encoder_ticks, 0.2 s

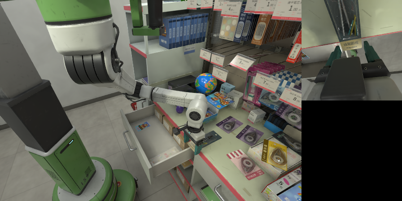R joints -109 49 106 109 -47 -91 -51, 602 198 870, 0 0 -100, 71 -71 0, 73. Torso joints 562. Camera 607 -300 1491, -31 76 -57, 94 34 -7
813,2605,3249,3291,1515,1009,1467,73,562

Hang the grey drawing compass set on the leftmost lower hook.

811,2600,3254,3282,1521,1017,1471,70,562
